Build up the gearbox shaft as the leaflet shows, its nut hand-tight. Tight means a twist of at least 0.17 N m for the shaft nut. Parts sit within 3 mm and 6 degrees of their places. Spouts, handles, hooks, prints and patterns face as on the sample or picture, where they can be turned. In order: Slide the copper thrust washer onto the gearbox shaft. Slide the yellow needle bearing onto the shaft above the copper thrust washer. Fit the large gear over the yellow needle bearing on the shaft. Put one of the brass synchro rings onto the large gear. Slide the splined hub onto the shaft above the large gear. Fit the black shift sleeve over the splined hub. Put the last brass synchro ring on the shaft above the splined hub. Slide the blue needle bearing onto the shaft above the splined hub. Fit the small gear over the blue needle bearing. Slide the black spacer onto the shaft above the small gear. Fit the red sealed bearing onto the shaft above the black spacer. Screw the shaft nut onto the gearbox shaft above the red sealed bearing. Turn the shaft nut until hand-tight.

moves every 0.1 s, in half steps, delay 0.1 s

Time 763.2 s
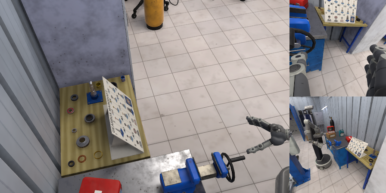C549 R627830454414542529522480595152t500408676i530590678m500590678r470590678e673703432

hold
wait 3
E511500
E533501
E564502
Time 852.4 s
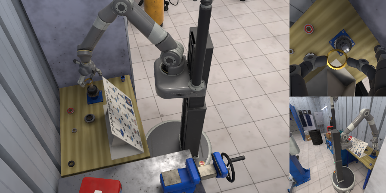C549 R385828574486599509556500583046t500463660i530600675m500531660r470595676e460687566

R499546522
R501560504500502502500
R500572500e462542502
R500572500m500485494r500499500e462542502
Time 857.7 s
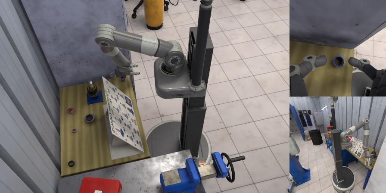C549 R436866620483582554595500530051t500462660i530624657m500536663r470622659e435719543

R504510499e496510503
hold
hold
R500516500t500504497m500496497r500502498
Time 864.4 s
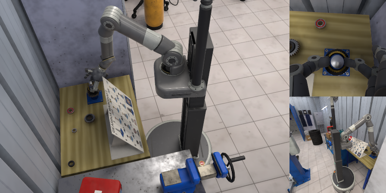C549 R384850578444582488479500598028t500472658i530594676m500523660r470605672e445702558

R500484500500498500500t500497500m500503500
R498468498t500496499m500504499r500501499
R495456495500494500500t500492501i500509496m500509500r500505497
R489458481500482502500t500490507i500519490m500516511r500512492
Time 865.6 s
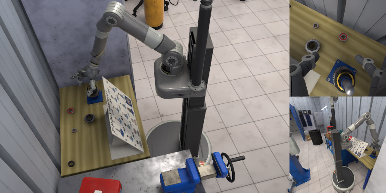C549 R377838559457581460432500573094t500440676i530625657m500557678r470622660e448697558

R505522441500462500500
R509532440500462500500i500501499
R513540437502462500500
R515546439502462498500
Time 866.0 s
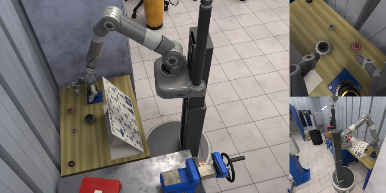C549 R379844545471582450414500551093t500441676i530624658m500557678r470625657e443704554

R514548441502464498500
R514552443502464500500
R513558450502464500500
R508558460500474500500
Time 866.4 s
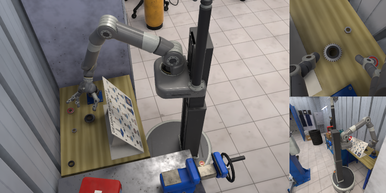C549 R382855532487583446403500524093t500441676i530623658m500557678r470625657e437715549

R504550475500484500500
R503528490
hold
hold
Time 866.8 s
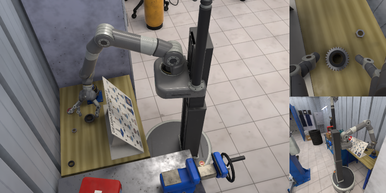C549 R383864527493583445401500514093t500441676i530623658m500557678r470625657e434721548

R500500502
hold
hold
R500518500t500504500m500495500
R500536500
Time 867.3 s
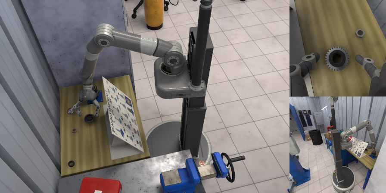C549 R383864528492583445401500514093t500441676i530623658m500557678r470625657e433722548

R500540500t500504500m500495500
R498530500t500503500m500495500
R500518500t500505500m500495500
R500508500m500495500
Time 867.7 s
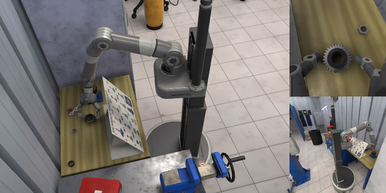C549 R383872528493583445401500514083t500444676i530623658m500551678r470625657e431728549

R500502500t500505500m500495498
Rt500505500m500495496
Rt500505498m500494492
Rt500501500m500498500
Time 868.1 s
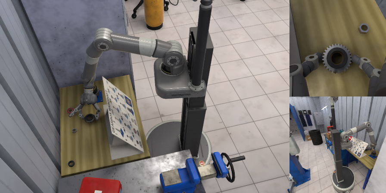C549 R383873528492583445401500514073t500449676i530623658m500545674r470625657e431728549

R500500500t500509499i500499500m500486500r500496503
Rt500518498i500496503m500474498r500493506
Rt500525496i500492506m500465492r500493506
Ri500493506r500492506
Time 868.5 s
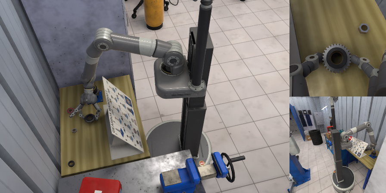C549 R383873528492583445401500514069t500450675i530615665m500542675r470619661e431728549

Rt500526495i500495504m500467488r500492506
Ri500497502r500492506
R500498500r500492505
R500484500r500492505
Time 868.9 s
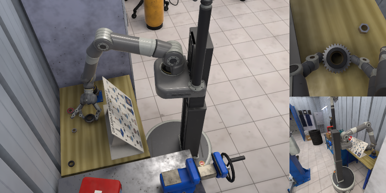C549 R383873528492583445401500514068t500451675i530609669m500542675r470610668e431728549

R500466502i500498501r500492505
R499442510500506500500i500497502r500492505
R497420521500512500500i500496502r500492504
R493412537500522500500
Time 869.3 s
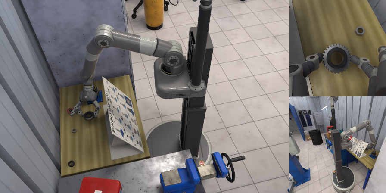C549 R383861530490583445402500519068t500451675i530606671m500542675r470601674e435718549

R491416552502530500500i500497501r500496502
R493422564500532500500i500496502r500496502
R492426570498530500500i500495503
R495430574498532500500i500494503
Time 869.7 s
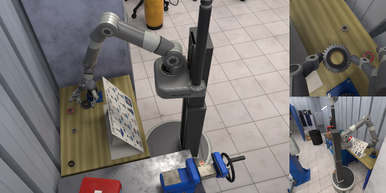C549 R380844543477583450409500541068t500451675i530602673m500542675r470596676e443703553

R499432573498532500500
R504436570498532500500
R508440568498534500500i500498501m500467489
R512448567500534500500
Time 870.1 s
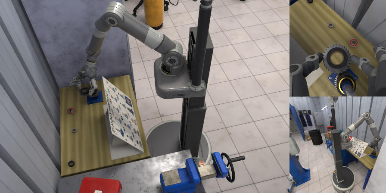C549 R381831559464582456422500563068t500451675i530597676m500542675r470595676e452693557

R516456566500534500500
R520470570500534500500
R522484570500530500500
R518504554502522498500
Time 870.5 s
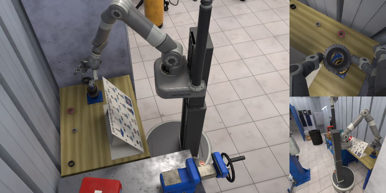C549 R385824574454582466441500581068t500451675i530596676m500542675r470595676e459686560

R511520537502516498500
R506518515
hold
hold
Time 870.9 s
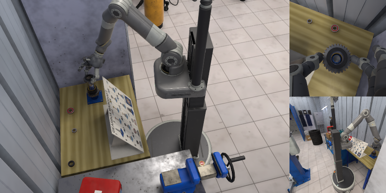C549 R386828579453583470447500585068t500451675i530596676m500542675r470595676e458688562

hold
hold
R500518502500502500500e486514498
R500540502500504500500
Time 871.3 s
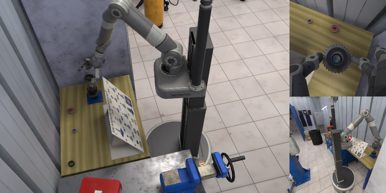C549 R386829579453583471447500585068t500451675i530596676m500542675r470595676e457689561

R500552500500506500500
R500548500500506500500
R504538499500506500500
R504530499
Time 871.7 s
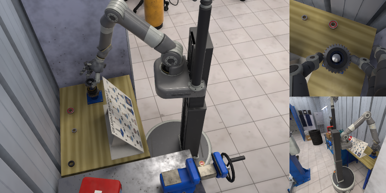C549 R386840579452583472451500587068t500451675i530596676m500542675r470595677e451695563

R504532499500504500500
R502544500500502500500
R500540500502488500500
R498512502502476500500
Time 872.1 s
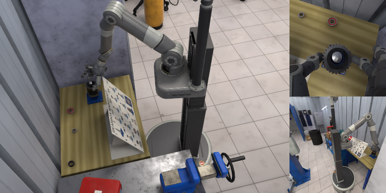C549 R385847579452583471448500586068t500451675i530596676m500543674r470595677e447701566

R502494502500496500500
R502496500500518500500
R502500500500510500500
R502500502500494500500
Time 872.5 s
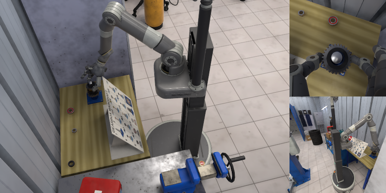C549 R386847579452583472450500587068t500451675i530596676m500543674r470595677e447700566

R501504504500492500500
R500506502
hold
R502502502
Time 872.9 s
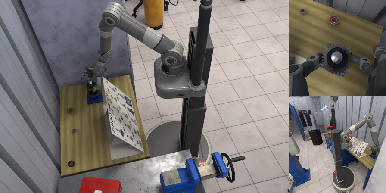C549 R386848579453583470447500585068t500451675i530596676m500543674r470595677e447702567

hold
hold
R502496502
R502492502
R502488500
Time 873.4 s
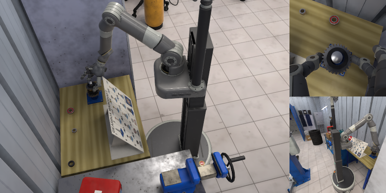C549 R386847579453583470447500585068t500451675i530596676m500543674r470595677e447701567

R500486500
R500488502
hold
hold
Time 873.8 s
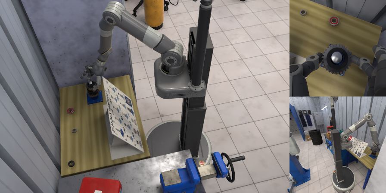C549 R386846579453583470447500585068t500451675i530596676m500543674r470595677e448700566

R502498500
hold
R502500500503502504500
R502502498507506505500
R502504498507510503500
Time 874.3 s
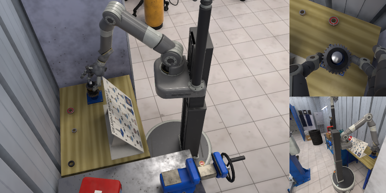C549 R386846579451583473449497586068t500451675i530596676m500543674r470595677e448700565

R502504498
R500502500502490502500
R498500502500478502500
R500498502500496500500
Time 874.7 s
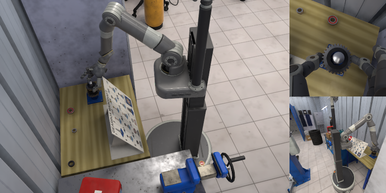C549 R386848579451583472444495583068t500451675i530596676m500543674r470595677e447701566

R502498500500518500500
R502498498500510500500e498498488
R502502502500494500500e494506499
R501506504500492500500e495508505
